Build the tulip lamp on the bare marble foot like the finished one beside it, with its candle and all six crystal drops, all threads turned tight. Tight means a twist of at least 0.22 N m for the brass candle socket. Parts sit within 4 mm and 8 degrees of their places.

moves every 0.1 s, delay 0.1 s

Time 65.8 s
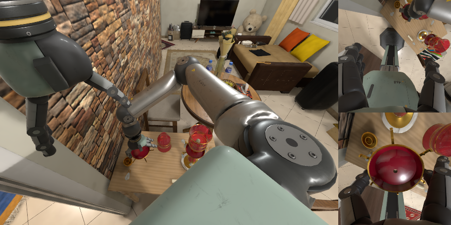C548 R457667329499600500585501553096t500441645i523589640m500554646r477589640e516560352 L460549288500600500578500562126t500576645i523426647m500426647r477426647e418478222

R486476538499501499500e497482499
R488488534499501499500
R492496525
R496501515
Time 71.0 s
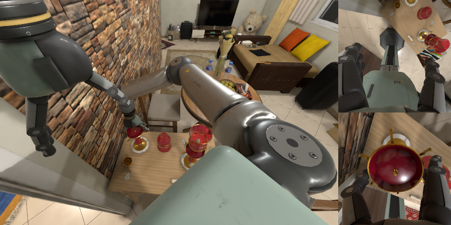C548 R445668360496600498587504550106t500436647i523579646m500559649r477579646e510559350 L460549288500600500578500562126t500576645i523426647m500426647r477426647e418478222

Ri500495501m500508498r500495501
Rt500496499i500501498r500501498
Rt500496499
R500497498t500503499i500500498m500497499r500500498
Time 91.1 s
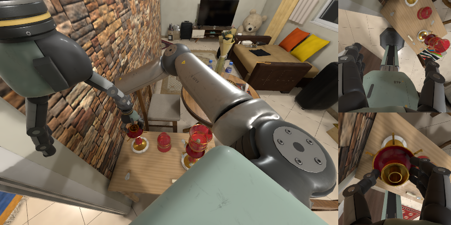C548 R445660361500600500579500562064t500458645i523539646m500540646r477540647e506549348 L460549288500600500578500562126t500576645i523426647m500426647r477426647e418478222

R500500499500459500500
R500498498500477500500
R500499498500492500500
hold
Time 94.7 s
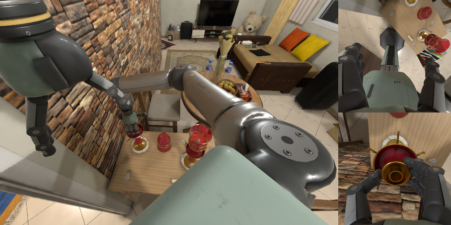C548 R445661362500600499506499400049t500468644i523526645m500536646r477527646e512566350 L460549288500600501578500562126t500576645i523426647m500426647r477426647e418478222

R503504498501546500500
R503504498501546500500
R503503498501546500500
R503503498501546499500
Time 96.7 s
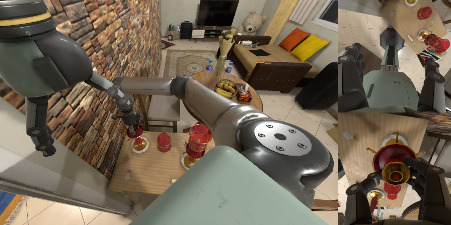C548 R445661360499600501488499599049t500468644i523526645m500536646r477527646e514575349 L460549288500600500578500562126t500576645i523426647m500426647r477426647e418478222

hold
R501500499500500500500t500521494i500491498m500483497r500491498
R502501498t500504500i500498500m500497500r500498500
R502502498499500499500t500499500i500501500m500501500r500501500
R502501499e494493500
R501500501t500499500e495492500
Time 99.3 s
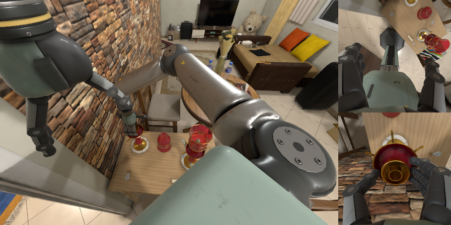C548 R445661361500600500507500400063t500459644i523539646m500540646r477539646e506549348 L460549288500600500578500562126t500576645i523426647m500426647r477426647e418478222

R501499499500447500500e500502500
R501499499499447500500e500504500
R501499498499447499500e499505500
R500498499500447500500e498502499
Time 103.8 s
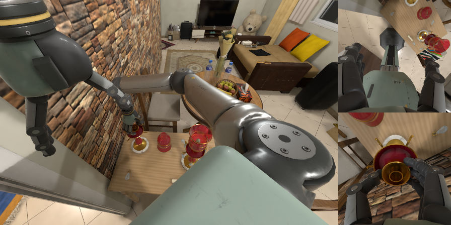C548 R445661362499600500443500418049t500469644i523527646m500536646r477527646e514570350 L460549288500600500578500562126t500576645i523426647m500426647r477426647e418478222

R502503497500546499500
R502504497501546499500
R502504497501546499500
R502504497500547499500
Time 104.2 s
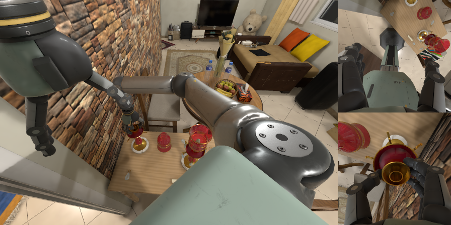C548 R445661361499600500404499472049t500469644i523527646m500536646r477527646e515574349 L460549288500600500578500562126t500576645i523426647m500426647r477426647e418478222

R502503497500546499500
R502504497500546499500
R502504497500546499500
R502503497500546499500
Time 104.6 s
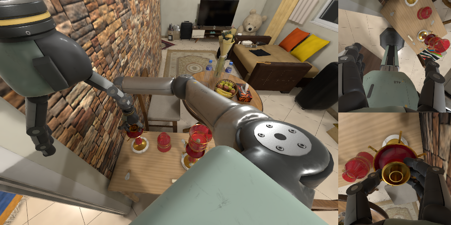C548 R445661361499600500408499540049t500469644i523527646m500536646r477527646e515576349 L460549288500600500578500562126t500576645i523426647m500426647r477426647e418478222

R501504497500546498500
R501504497500546498500
R501504497500543499500
R502504498500539500500
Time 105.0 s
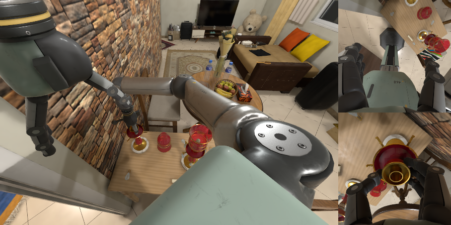C548 R445661360499600500454499589049t500469644i523527646m500536646r477527646e514575349 L460549288500600500578500562126t500576645i523426647m500426647r477426647e418478222

R502503498500527499500
R502503498499512499500
hold
hold
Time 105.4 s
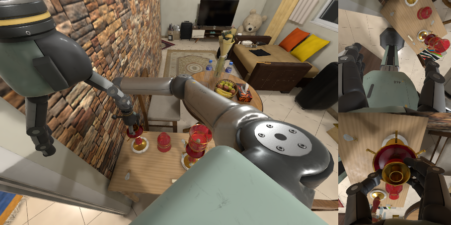C548 R445661360500600500492500600049t500469644i523527646m500536646r477527646e514575348 L460549288500600500578500562126t500576645i523426647m500426647r477426647e419478222

R501499499500500500500t500531488i500487496m500476494r500486496
R502500498t500516496i500493499m500487498r500493499
R502502498t500499500i500499500m500500501r500500501e497498500
R502501499i500501500m500501500r500501500e496493501
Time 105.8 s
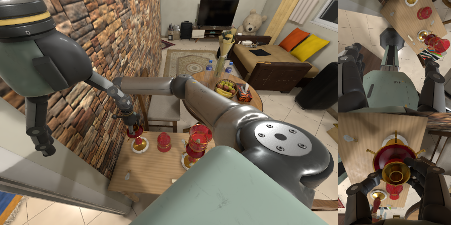C548 R445661360499600501493499600050t500469644i523527646m500536646r477528646e514575348 L460549288500600500578500562126t500576645i523426647m500426647r477426647e419478222

R501500500e495494500
R501499501t500500499i500501500r500501500e495495500
R500498502500497499500t500499500i500501500m500501500r500501500e494493499
R500498501500484500500t500496500i500506500m500505500r500506500e493481502
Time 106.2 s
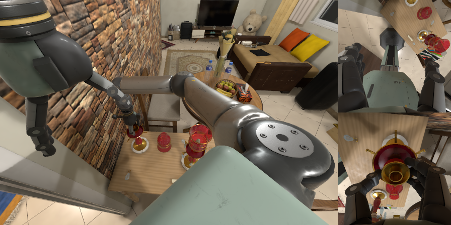C548 R445661361500600500492500600055t500465644i523529646m500538646r477529646e514573349 L460549288500600500578500562126t500576645i523426647m500426647r477426647e418478222

R500498500500470500500t500493500i500510500m500506500r500509500
R500498500500457500500t500493500m500504500r500508500e491476501
R500499499499449500500t500494500m500501500e490469499
R500498499499447500500t500498501i500503501m500499500r500503500
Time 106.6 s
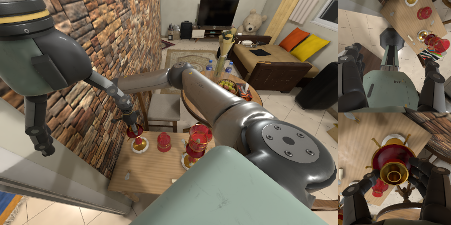C548 R445661361500600500444500583066t500459644i523537646m500542646r477537646e511564350 L460548288500600500578500562126t500576645i523426647m500426647r477426647e419477221

R500499499500447500500t500501501m500498500
R500500499500446500500m500497500
R500499499499446500500
R500499499499446500500
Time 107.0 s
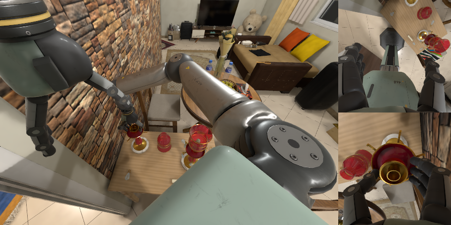C548 R445661361500600500402500517064t500458645i523540647m500541646r477539646e509556349 L460549288500600500578500562126t500576645i523426647m500426647r477426647e419478222

R500498499500447500500e492486496
R500499498500447500500
R500499498500446500500
R500499499500446500500e496495498
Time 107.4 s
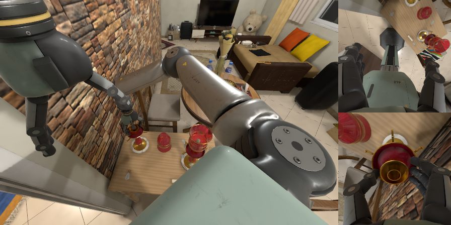C548 R445661361500600500420500441063t500459645i523540647m500540646r477539646e507551348 L460549288500600500578500562126t500576645i523426647m500426647r477426647e418478222

R501499499500447499500e496501498
R501499499499446499500e497501499
R500499499499446500500e499501500
R500499499500447500500e499500500
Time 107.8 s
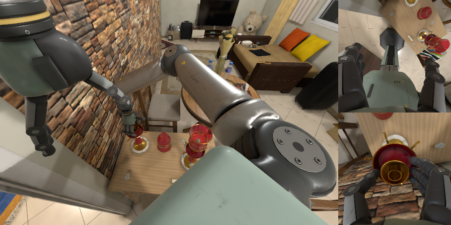C548 R445661361500600500488500401063t500459645i523540647m500540646r477539646e506549348 L460548288500600500578500562126t500576645i523426647m500426647r477426647e419477222

R501499499500446500500e498501499
R501499499500446500500e497503498
R501499499500445499500e496501498
R501499499500446499500e497502499
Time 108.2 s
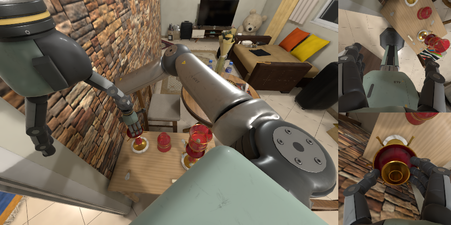C548 R445661361500600500564500423063t500459645i523540647m500540646r477539646e507549348 L460548288500600500578500562126t500576645i523426647m500426647r477426647e419477222

R500499499499447500500e499502500
R500500499499447500500e499501500
R500499499500445500500e498501499
R501499498500446500500e498501499
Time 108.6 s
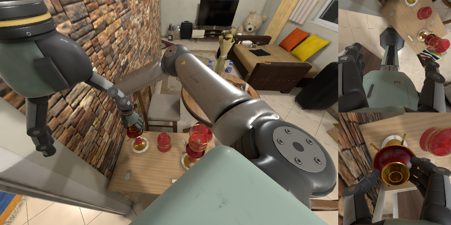C548 R445661361500600500600500493063t500459645i523540647m500540646r477539646e506549348 L460549288500600500578500562126t500576645i523426647m500426647r477426647e418478222

R501499498500448500500e498500499
R500499499500452500500e498502499
R500499499500461499500e497502499
R500499499500477499500
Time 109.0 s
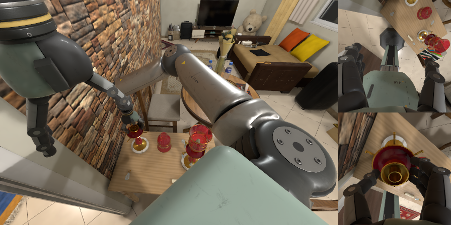C548 R445661361500600500579500562063t500459645i523540647m500540646r477539646e506549348 L460549288500600500578500562126t500576645i523426647m500426647r477426647e418478222

hold
hold
hold
Rt500504500i500496500m500497500r500497500
R501498498t500507500i500493500m500493500r500493500
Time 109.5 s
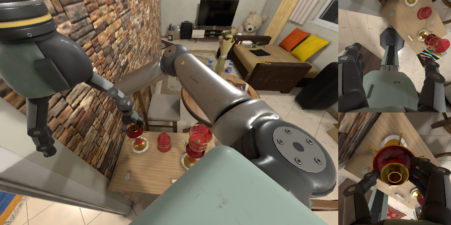C548 R445661361500600500570500572063t500459645i523540647m500540646r477539646e506549348 L460549288500600500578500562126t500576645i523426647m500426647r477426647e418478222

R501498497t500510500i500490500m500490500r500490500
R500498496t500511500i500489500m500489500r500489500
Rt500509498i500496499m500496499r500497500
R500500497t500521493i500493497m500488497r500493498
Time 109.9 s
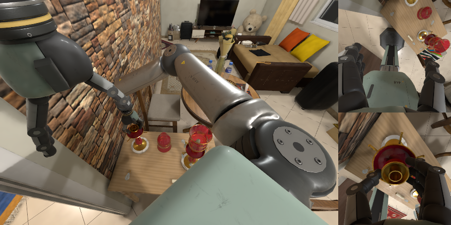C548 R445661360500600501570499571052t500466646i523529647m500535647r477529646e506549348 L460549288500600500578500562126t500576645i523426647m500426647r477426647e418478222

R501502498500508500500t500532487i500488496m500480495r500488496
R501503499500522501500t500531488i500487497m500477495r500486497
R501504499500535501500t500533487i500484496m500473494r500483496
R501504500500542500500
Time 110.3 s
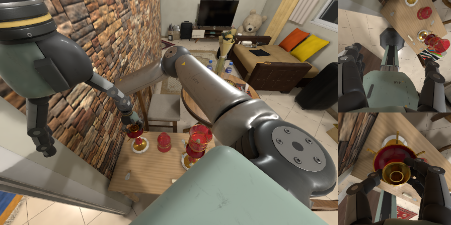C548 R444661361500600501584500555050t500469644i523527645m500536646r477529646e506550348 L460549288500600501578500562126t500576645i523426647m500426647r477426647e418478222

R501503500500545500500
R502503499500545501500i500486497
R502504499500546501500
R502504499500546501500
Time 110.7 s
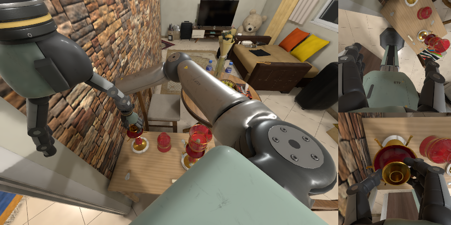C548 R444661361500600500600500492049t500469644i523526646m500536646r477528646e508555349 L460549288500600500578500562126t500576645i523426647m500426647r477426647e418478222

R502503499500546501500
R502503499500543500500
R502503499500540500500
R502503498501536501500
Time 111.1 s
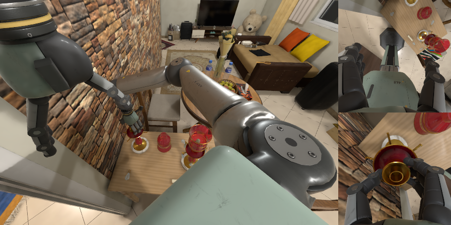C548 R444661362501600499574499432049t500469644i523526646m500536646r477528646e509560349 L460549288500600500578500562126t500576645i523426647m500426647r477426647e418478222

R502504498501534501500
R502503498501533500500
R502503498501533500500
R502503498501534500500
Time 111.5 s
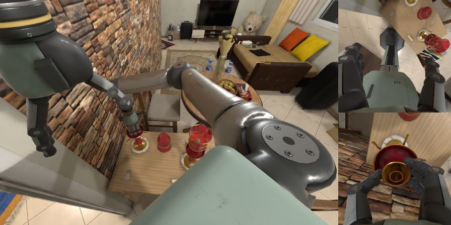C548 R445661362500600500532499405049t500469644i523526646m500536646r477528646e511564350 L460549288500600500578500562126t500576645i523426647m500426647r477426647e418478222

R502504498501534500500
R502503498501534500500
R502503498501533500500
R502504498502534500500
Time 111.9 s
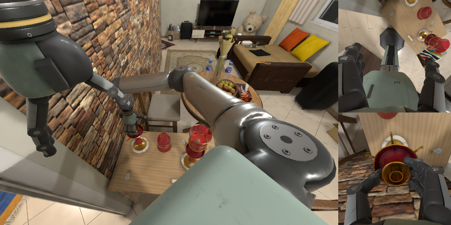C548 R445662362500600499482499402049t500469644i523526646m500536646r477528646e512567350 L460549288500600500578500562126t500576645i523426647m500426647r477426647e418478222

R502504498502534500500
R502503498501534499500
R502503498501534499500
R502503498501531499500
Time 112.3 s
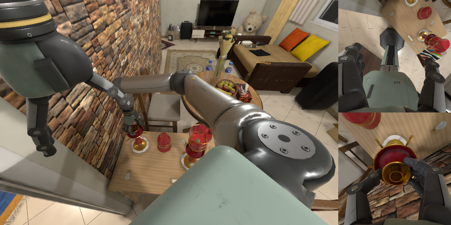C548 R445662362499600499438499422049t500469644i523526646m500536646r477528646e514570350 L460549288500600500578500562126t500576645i523426647m500426647r477426647e418478222

R500499499500497500500
hold
hold
hold
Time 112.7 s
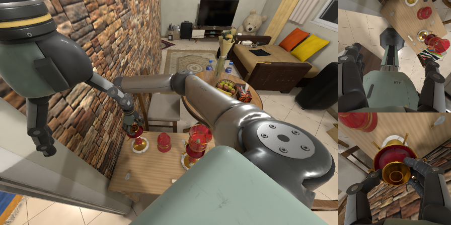C548 R445661361499600498435498424049t500469644i523526646m500536646r477528646e514571349 L460549288500600500578500562126t500576645i523426647m500426647r477426647e418478222

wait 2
R500501499501506499500
R500503498501513499500
R500505498501513500500
R501505499500510500500
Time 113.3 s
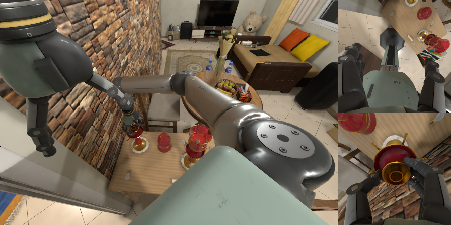C548 R445662361499600499428498430049t500469644i523526646m500536646r477528646e514572349 L460549288500600500578500562126t500576645i523426647m500426647r477426647e418478222

R501505499500507499500
R500505499
hold
hold
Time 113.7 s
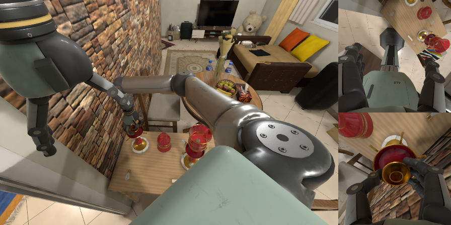C548 R445662362498600498422498437049t500469644i523526646m500536646r477528646e514572350 L460549288500600501578500562126t500576645i523426647m500426647r477426647e418478223

R500499499
R500497499e497494500
R500491498e497488501
R501483496501502499500e499483502
R505478490502505500500e504480505
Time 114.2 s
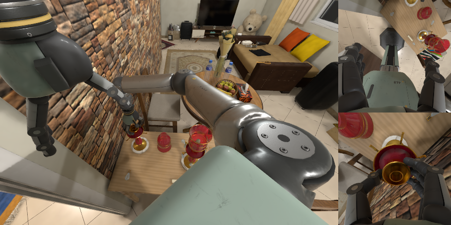C548 R446661361499600498422498437049t500469644i523526646m500536647r477528646e515570349 L460549288500600500578500562126t500576645i523426647m500426647r477426647e418478222

R509478480502508500500e510481505
R515480470501512500500e512480506
R519486463500515500500e512479506
R522492459500517500500e511479504 Le502502501
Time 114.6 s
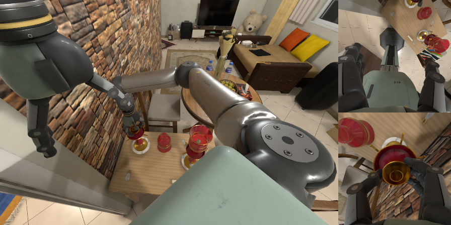C548 R450655353499600500415499447049t500469644i523526646m500536647r477528646e519563351 L460549288500600500578500562126t500576645i523426647m500426647r477426647e418478221

R521495459500518501500e507478502 Le500498502
R518498463500516501500e505481502
R515500470500513500500e502493501
R510504480500509500500e502503500
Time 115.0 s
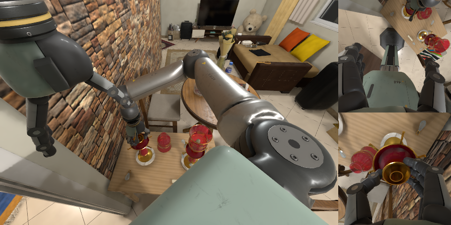C548 R458655336499600500405499469049t500469644i523526646m500536647r477528646e523554353 L460549288500600500578500562126t500576645i523426647m500426647r477426647e418477221

R506507488500505500500m500472493
R503507494
R501505497
R500503498
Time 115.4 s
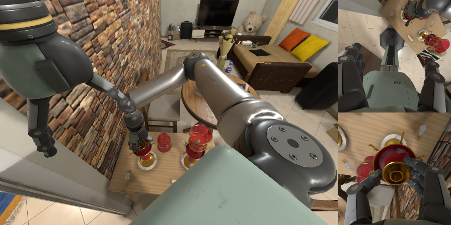C548 R462659330499600499402499478049t500469644i523526646m500536647r477528646e524557353 L460549288500600500578500562126t500576645i523426647m500426647r477426647e418478221

R500501498
R499499498
hold
R499500498
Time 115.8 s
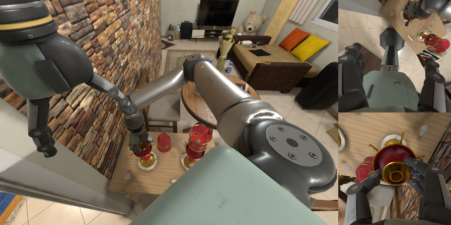C548 R462661331499600500403499478049t500469644i523526646m500536647r477528646e524559354 L460549288500600500578500562126t500576645i523426647m500426647r477426647e418478222

hold
hold
R500504498t500528491i500492498m500477495r500489497
Rt500521496i500499501m500481497r500498501
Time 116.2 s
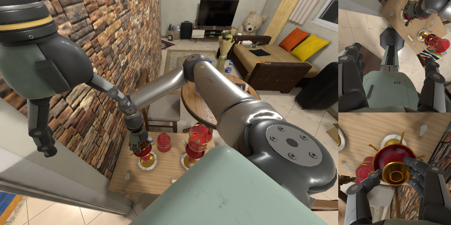C548 R461662331499600500403499478049t500469644i523526646m500536647r477528646e523559354 L460549288500600500578500562126t500576645i523426647m500426647r477426647e418478222

R499503498t500501505i500525505m500502504r500524505
Rt500474505i500557496m500523503r500555496
Rt500459500i500564486m500532500r500563486
Rt500466497m500532496r500543484
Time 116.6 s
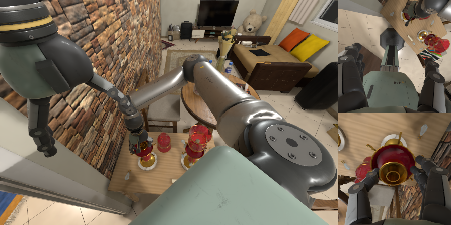C548 R461662331498600500403498478075t500455650i523564649m500548651r477565649e523559354 L460549288500600500578500562126t500576645i523426647m500426647r477426647e418478222

Rt500477495
Ri500512491r500512491
Rt500495498i500509493r500509493
R502499499t500499499m500498500
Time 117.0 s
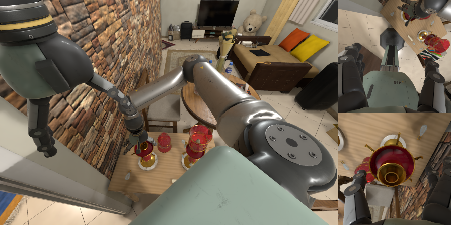C548 R461662331499600500403499478126t500427646i523598633m500573647r477598633e523559354 L460549288500600500578500562126t500576645i523426647m500426647r477426647e418478222

R501497503500499500500t500503499m500494500r500503497
R500493508500496500500t500506499m500491500
R500486519501488500500t500509500m500491500
R502479529501479499500t500510500m500490500
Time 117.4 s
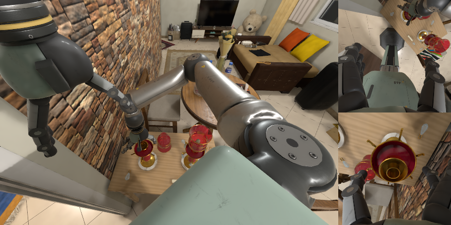C548 R462661333499600499404499473116t500432645i523602630m500565647r477602629e524558354 L460549288500600500578500562126t500576645i523426647m500426647r477426647e418478222

R505474540501468499500t500509500m500490500
R509474547501459499500t500507500m500489500e516474502
R517481546501454499500t500506500m500489500e518477501
R526490542501451499500t500506499m500489498e523483501
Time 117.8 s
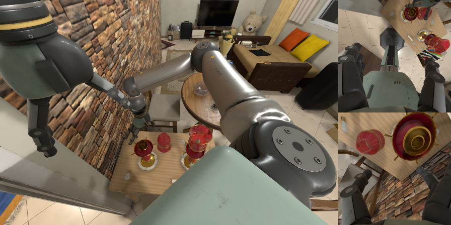C548 R464650352499600501430500429093t500442646i523602630m500553647r477602629e530549355 L460549288500600500578500562126t500576645i523426647m500426647r477426647e418478222

R538503535501450498500t500507499m500489494
R547514529501450498500t500508500m500489490
R552522524501450498500t500509500m500490487
R553525521501451499500t500509496m500490489e535503498
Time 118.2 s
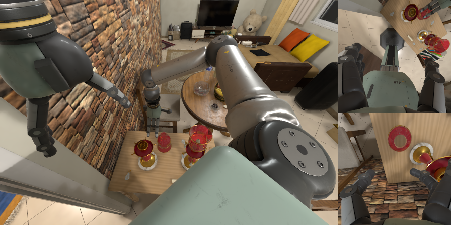C548 R482653367499600502496502400070t500449645i523602630m500537639r477602629e543545355 L460549288500600500578500562126t500576645i523426647m500426647r477426647e418478222

R553529518501451498500t500509493m500496494e532503497
R551533515500450498500t500509490m500497498e527510497
R548537510499450498500t500509488e528523497
R543541505499451498500t500509490e529536495 Le499500503
